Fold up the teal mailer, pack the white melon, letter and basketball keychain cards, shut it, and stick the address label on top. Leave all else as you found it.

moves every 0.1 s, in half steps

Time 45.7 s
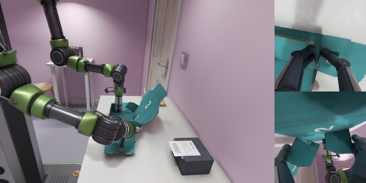C523 R487612401489555583401492492126t500414638i512583640m488586639e397547363 L476617452503596472490528596000t500506643i512493646m488493646e393546471

Rt500511505i500493503m500490505
R493500502t500509505i500494503m500491505
Rt500509504m500491504
R493500502t500509505i500494503m500491504
R495500503t500511505i500493503m500490504
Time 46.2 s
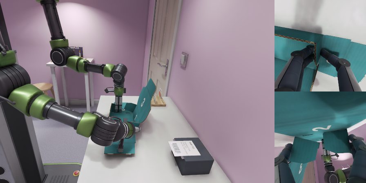C523 R487612400489555583401492491126t500419640i512579642m488581641e396547363 L476617452503596473490528596000t500506643i512493646m488493646e393546471

Rt500511505i500493503
R497504503t500512505i500492504m500490505
R499510504501500503500t500525510i500477509m500476510 Lt500486494i500520490m500522487
R499514504t500525509i500477509m500476509 Lt500495498i500507497m500508496
R498516506t500524508i500477508m500475508 Lt500501500i500499500m500499500
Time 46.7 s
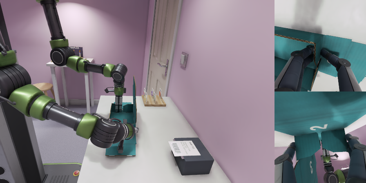C523 R486613400488554583401493491126t500427645i512573646m488576645e397547363 L476617452503596473490527596000t500507644i512493646m488493646e394546471

R498516506t500525505i500475505m500474506 Lt500502500i500498500m500498500
R498516506t500526505i500475505m500474506 Lt500499500i500499500m500499500
Rt500527505i500474505m500473506 Lt500500499i500498500m500499500
Rm500474506 Lt500506500i500493500m500493500
Rt500522505i500476505m500478505 Lt500509501m500492500
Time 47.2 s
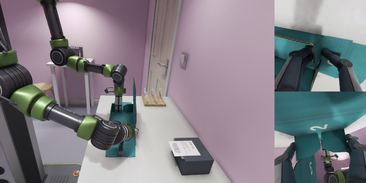C523 R486614400488554584401493490126t500428645i512572647m488575645e398547363 L476618452503596473490528596006t500511643i512488646m488488646e393546471

Rt500518505i500479505m500480505 Lt500511502i500494501
Rt500515505i500481505m500483505 Lt500511503i500496501
Rt500513504i500483505m500484505 L499500502t500512503i500497501m500497500
Rt500511503i500484504m500486504 L498482508t500513503
Rm500485504 L496462511t500514503i500497500m500498500
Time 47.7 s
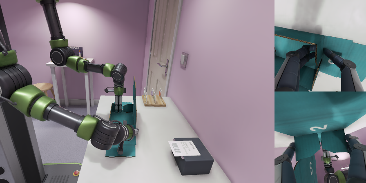C523 R486614400488554584401492490126t500426644i512572647m488575645e398547363 L476616452503596473490528596023t500522645i512483647m488482646e393546471

R499508504 L497446516t500511502i500498500
Rt500511504i500486504m500487504 L498434512498498499500t500501500i500496500m500496500
Rt500510504i500489503m500489504 L499430489490480493500t500496499
Rt500509504i500491503m500491504 L503426465481460486500t500498499i500495500m500495500
Rt500508503i500492502m500491503 L504424447475444480500i500496500
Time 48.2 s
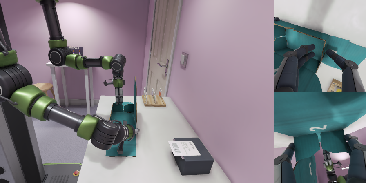C523 R487614400488554584401492491126t500425644i512571647m488574645e398547363 L476605452509595469483532593030t500525646i512478647m488478646e390547472

Rt500509503m500490503 L508420442472436476500t500503500i500495500m500495500
Rt500512504i500488503m500487504 L512414443470432476500t500503500i500496500
Rt500513504m500486504 L515408444470432476500t500504500i500495500m500496500
Rt500512504m500487504 L521402448470432476500t500504500i500495500m500496500
Rt500511504m500488504 L528396452470432476500t500504500i500496500m500496500
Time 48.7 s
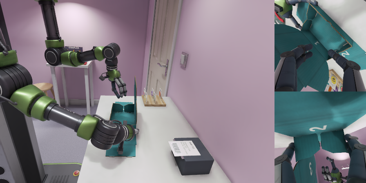C523 R487614400488554584401492491126t500425644i512571647m488574645e398547363 L480585439543582463450556566042t500530645i512471647m488472646e385547473

Ri500490503m500490503 L532388458470432476500t500504500i500496500m500495500
Rt500510503 L535382461468434475500t500504500i500496500m500496500
Ri500491503 L537378461468434475500t500505500i500495500m500495500
L537384463470436476500
Rt500509504i500492503m500491503 L527414475478452483500
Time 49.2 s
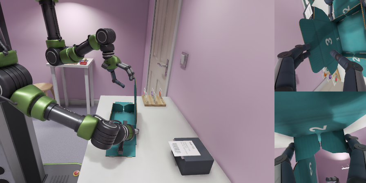C523 R487614400488554584401492491126t500425644i512571647m488574645e398547363 L488562431570566473439575527054t500536645i512465647m488466646e386547471

Rt500508503i500493502m500492503
L504480495
Rt500509503i500492502m500490503
Rt500510504i500491503m500489504
hold
Rt500509503m500491503 L503502503i500499500m500499500
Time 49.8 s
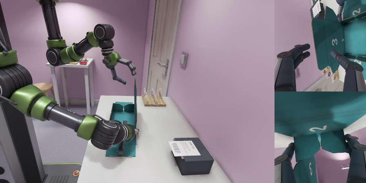C523 R487615400488554583401492491126t500425644i512571647m488574645e398547363 L489558430574563477440577519055t500537645i512465647m488465646e388547471

Rt500510503m500489503 L529512509498504493500
Rt500513504i500488503m500487504 L554528515497506489500t500499500i500501500m500501500
L562544515496506486500t500496500i500504500m500503500
Rt500511504i500489503m500489503 L554556515495504484500t500497500
Ri500490503m500490503 L539556510495502484500t500493499i500505499m500505500
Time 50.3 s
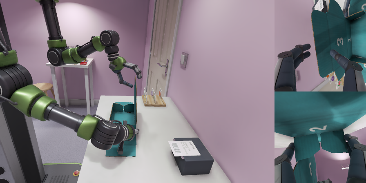C523 R487615400488554583401492491126t500425644i512571647m488574645e398547363 L499563432577558473445582519050t500534645i512467647m488467646e389547471

Rt500510504i500491503m500491503 L525550508495502482500t500485496i500512497m500512498
Rt500509504i500492503 L515536507493500481500t500498500i500502500m500501500
Rt500509503m500492503 L509522505494500479500t500497500i500504500m500503500
Rt500511504i500491503m500490504 L506516506494500479500t500498500i500504500m500502500
Rt500515505i500488503m500487504 L506512506492500479500t500494499i500509499m500505499
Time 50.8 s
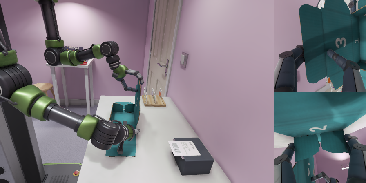C523 R487615400488554583401492491126t500424644i512571647m488574645e398547363 L503570433584546470456589516038t500526644i512469646m488473646e384547473

Ri500487503m500486504 L508514507491500474500t500494499m500505499
Rt500517505i500486503m500485504 L510516507489500467500t500494499i500511498m500504499
L514520509487500460500t500494499i500512498m500504499
Rt500516505m500486504 L518524510483500453500t500494499i500513498m500505499
Rt500515505i500488504m500488504 L520530510481500446500
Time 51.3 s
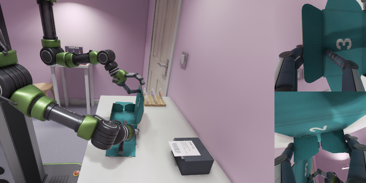C523 R487615400488554583401492491126t500423643i512570647m488574645e398547363 L505572433590528468473596510032t500522643i512470646m488476645e376547475

Rt500514505i500489503m500489503 L517538512479500441500t500493499i500514498m500507499
Rt500513505i500490503m500490503 L509552511481500446500t500493499i500514498m500508499
Rm500489504 L499560510487500456500t500493498i500514497m500508498
Ri500489503m500488504 L493550508492498472500t500494498i500514497m500509498
Rt500516506i500488504m500487504 L494530506t500495499i500515497m500510498
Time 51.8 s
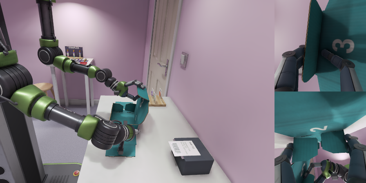C523 R487615400488554583401492491126t500421642i512571647m488575645e398547363 L508579434594490466510599497016t500511641i512477646m488479645e373547476

Rt500520506i500485504m500484504 L499496504500500506500t500500501i500511498m500508499
Rt500532508i500475505m500475506 L505464504506500521500t500511504i500501500m500501500
Rt500541508i500468505m500469506 L499452502509500526500t500517505i500494501m500495501
Rt500533508i500474505m500475506 L489452501507500525500t500513504i500495501m500495501
Rt500524507i500481504m500480505 L480458498506500521500t500515503i500492500m500491501
